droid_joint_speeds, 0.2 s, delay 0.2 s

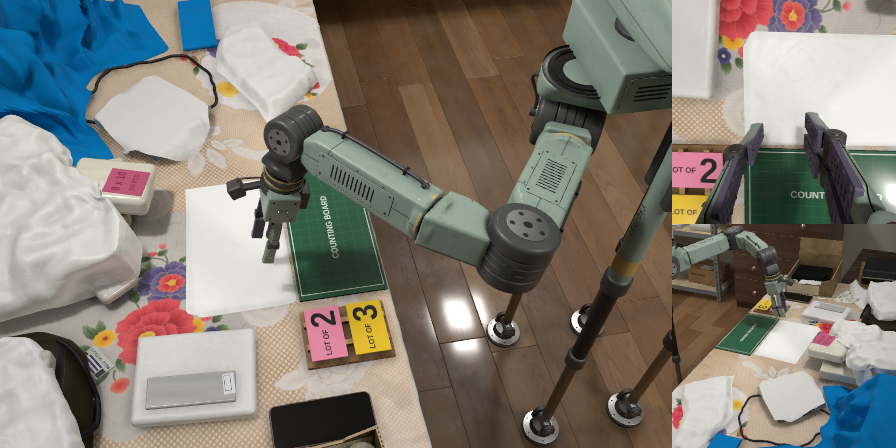R joints -61 99 83 107 -89 -86 132, 757 68 92, 24 4 -97, 2 -100 -4, 46. Torso joints 570. Camera 753 829 1053, -10 -63 -77, -99 15 0

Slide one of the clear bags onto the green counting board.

[0.10, -0.08, 0.24, -0.31, -0.15, -0.07, 0.23, 0.62, -0.005]
